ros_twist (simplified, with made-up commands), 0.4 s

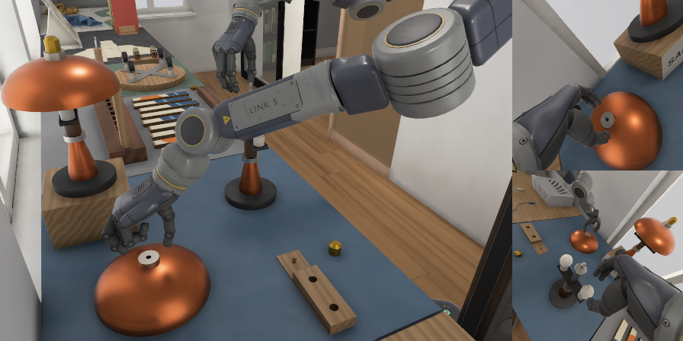R 581 -18 1053, -15 5 -99, 47 88 -2, 44, tips 14 18 124, 24 77 125, 6 76 125, -10 40 66, -22 39 59. L 665 364 891, 0 0 -100, -94 -35 0, 56, tips 14 -11 124, 23 -82 126, 7 -82 125, -10 -41 66, -21 -39 60. Base. Camera 379 851 1348, 16 -85 -51, -98 -19 0

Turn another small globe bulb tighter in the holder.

right_twist: {linear: {x: -0.001, y: -0.002, z: -0.020}, angular: {x: 0.02, y: 0.03, z: 0.13}}
right_gripper: {position: 0.044}
right_thumb: {thumb_x: 0.000, thumb_y: 0.000, thumb_z: 0.000}
right_index: {index_x: 0.000, index_y: 0.000, index_z: 0.000}
right_middle: {middle_x: 0.000, middle_y: 0.000, middle_z: 0.000}
right_ring: {ring_x: 0.000, ring_y: 0.000, ring_z: 0.000}
right_little: {little_x: 0.000, little_y: 0.000, little_z: 0.000}
left_twist: {linear: {x: -0.001, y: -0.001, z: -0.014}, angular: {x: 0.00, y: 0.00, z: 0.13}}
left_gripper: {position: 0.056}
left_thumb: {thumb_x: 0.000, thumb_y: 0.000, thumb_z: 0.000}
left_index: {index_x: 0.000, index_y: 0.000, index_z: 0.000}
left_middle: {middle_x: 0.000, middle_y: 0.000, middle_z: 0.000}
left_ring: {ring_x: 0.000, ring_y: 0.000, ring_z: 0.000}
left_little: {little_x: 0.000, little_y: 0.000, little_z: 0.000}
cmd_vel: {linear: {x: 0.000, y: 0.000}, angular: {z: 0.000}}
